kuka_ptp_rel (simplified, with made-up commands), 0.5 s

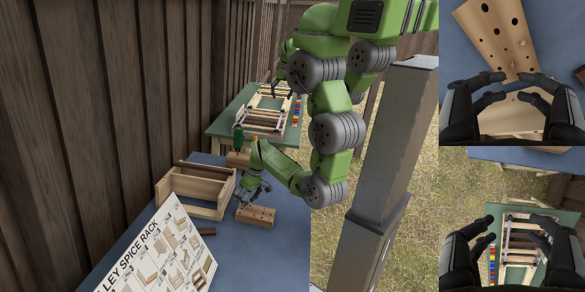R joints 27 28 52 37 120 149 56, 576 -447 344, 6 -1 -100, 80 59 4, 60, tips 19 -38 146, 18 38 147, -18 38 146, -18 -38 147. L joints -19 -39 28 104 25 -97 -40, 323 133 66, 21 1 -98, -2 100 0, 17, tips 18 17 131, 18 -17 130, -18 -17 131, -18 17 130. Torso joints 833. Base. Camera -285 927 790, 62 -65 -43, -71 -70 3

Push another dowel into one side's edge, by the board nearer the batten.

R: PTP_REL {A1 -0.01, A2 -0.05, A3 0.07, A4 0.00, A5 -0.03, A6 0.04, A7 -0.02}
R: GRIP(59.9)
L: PTP_REL {A1 0.03, A2 0.99, A3 -1.91, A4 -2.06, A5 -1.69, A6 3.91, A7 -1.46}
L: GRIP(18.0)
